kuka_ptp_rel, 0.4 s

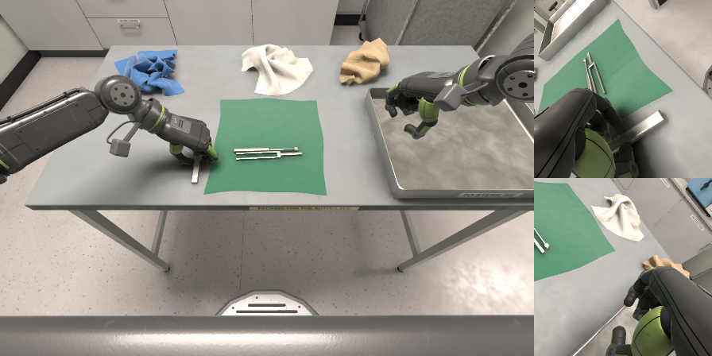R joints 63 72 -58 120 72 -65 23, 456 -266 942, 1 0 -100, 91 42 1, 16, tips 17 25 106, 17 69 108, 6 43 74, -10 41 66, -21 40 59. L joints 62 50 -73 95 102 -62 -55, 449 160 816, 0 -1 -100, -1 100 -1, 5, tips 18 -30 106, 19 -57 108, 6 -44 68, -10 -40 60, -21 -39 55. Torso joints 372. Base. Head 0 58. Camera 90 -1 1326, 53 0 -85, 0 -100 0

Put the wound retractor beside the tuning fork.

R: PTP_REL {A1 -0.01, A2 0.06, A3 0.01, A4 0.05, A5 0.02, A6 0.03, A7 0.00}
R: GRIP(16.5)
L: PTP_REL {A1 0.56, A2 0.11, A3 0.29, A4 0.44, A5 0.13, A6 -0.57, A7 0.64}
L: GRIP(0.0)
L: SET_index({index_x 0.2, index_y 0.3, index_z -1.1})
L: SET_middle({middle_x 0.0, middle_y -0.1, middle_z -2.9})
L: SET_ring({ring_x 0.1, ring_y -0.9, ring_z -0.9})
L: SET_little({little_x -1.1, little_y -1.1, little_z -2.5})
